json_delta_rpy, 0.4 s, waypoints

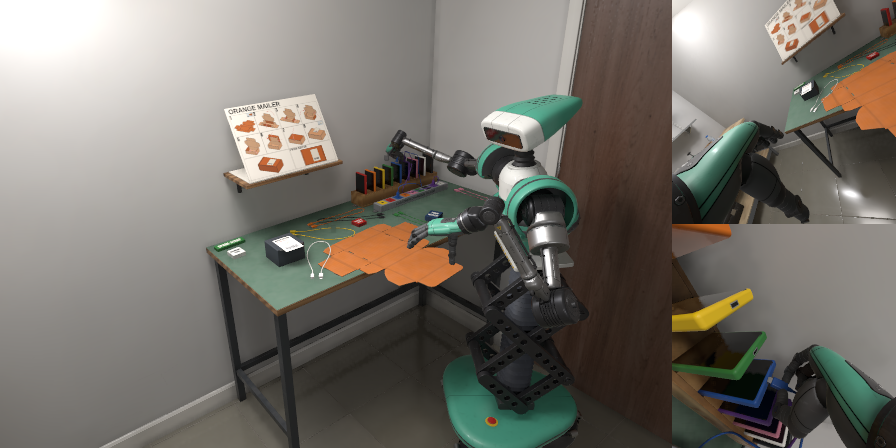R 384 -843 1026, -47 -47 -74, 67 -74 4, 1, tips 18 34 106, 19 56 108, 7 45 63, -10 43 56, -22 42 51. L 370 342 1124, 24 -13 -96, -84 46 -27, 96, tips 15 12 123, 21 -106 124, 4 -106 125, -13 -107 122, -28 -104 102. Base. Camera 552 1536 1763, 6 -91 -42, -100 -5 -4

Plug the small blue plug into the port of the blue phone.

{"right": {"position": {"x": -0.3, "y": 0.1, "z": -1.6}, "rotation": {"roll": -0.1, "pitch": 0.1, "yaw": 0.0}, "grip": 0.00, "thumb": {"thumb_x": 2.7, "thumb_y": 16.1, "thumb_z": -8.1}, "index": {"index_x": 2.2, "index_y": -15.5, "index_z": -9.9}, "middle": {"middle_x": 0.0, "middle_y": -0.7, "middle_z": -0.4}, "ring": {"ring_x": -0.2, "ring_y": -0.1, "ring_z": -0.3}, "little": {"little_x": 0.7, "little_y": -0.7, "little_z": 0.6}}, "base": {"forward": 0.0, "left": -0.2, "turn_left": 0.0}}
